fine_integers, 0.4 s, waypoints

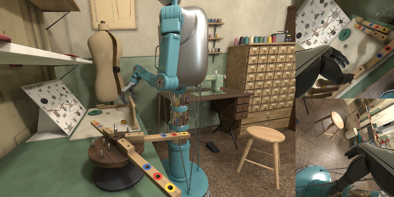R 2 -254 0, 3 28 -96, -100 -4 -4, 96, tips 15 -12 123, 21 106 124, 4 106 125. L 334 96 89, -11 -5 -99, -91 -40 12, 29, tips 15 -25 124, 24 -69 125, 7 -69 125. Base. Camera -15 970 329, 23 -94 -24, -97 -23 -5
163,-25421,19,-20981,20103,2614,9600,1505,-1203,12307,2122,10564,12425,404,10632,12533,33354,9599,8948,25489,-16576,-1051,2912,1498,-2471,12404,2367,-6877,12542,654,-6890,12494,0,0,0

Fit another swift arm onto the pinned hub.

152,-25394,27,-20982,20102,2611,9600,1500,-1198,12308,2123,10560,12426,403,10630,12534,32931,8798,6751,25559,-16451,-1041,2929,1510,-2454,12405,2363,-6812,12541,649,-6826,12466,13,-13,-2
